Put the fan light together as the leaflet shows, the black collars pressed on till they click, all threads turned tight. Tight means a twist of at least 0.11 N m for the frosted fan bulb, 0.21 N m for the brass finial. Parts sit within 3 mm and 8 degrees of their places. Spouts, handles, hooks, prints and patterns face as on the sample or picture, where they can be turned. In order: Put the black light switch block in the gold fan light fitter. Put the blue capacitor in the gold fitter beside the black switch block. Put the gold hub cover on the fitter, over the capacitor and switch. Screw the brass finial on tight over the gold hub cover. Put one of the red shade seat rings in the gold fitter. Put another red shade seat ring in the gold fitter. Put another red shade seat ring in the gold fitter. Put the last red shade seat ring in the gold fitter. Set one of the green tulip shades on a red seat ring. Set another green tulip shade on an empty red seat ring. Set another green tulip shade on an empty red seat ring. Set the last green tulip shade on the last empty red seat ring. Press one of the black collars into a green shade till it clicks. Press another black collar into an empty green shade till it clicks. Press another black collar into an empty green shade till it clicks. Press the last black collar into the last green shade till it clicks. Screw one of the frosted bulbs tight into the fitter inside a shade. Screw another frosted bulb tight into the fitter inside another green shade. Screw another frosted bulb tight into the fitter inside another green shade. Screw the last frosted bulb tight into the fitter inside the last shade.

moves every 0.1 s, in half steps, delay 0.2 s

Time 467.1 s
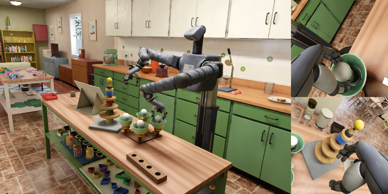C514 R476582657500600500406500466055t514512624i524582625m506582625r490540566l478539560e496526747 L527630604500600500402500480055t514488625i524419626m506419625r490459562l478460556e556554555

L502500500500402502500
L500500500500402502500r500500502l501500501e576496445
L502500500500400502500r500501501
L502498500500400500500t500499500i500501500m500501500e572484457
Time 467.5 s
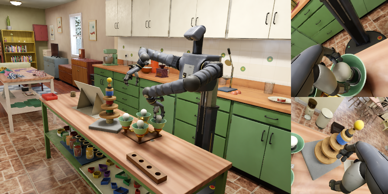C514 R476582657500600500406500466055t514512624i524582625m506582625r490540566l478539560e496526747 L527630604500600499441500419055t515488625i524419626m506419625r490459565l478460558e569556544

L502498500502424500500t500495500i500505500m500505500l500501501
L500498500502460502500
Lt500496500i500506500m500505500
L500502502500498500500t500496500i500506500m500505500
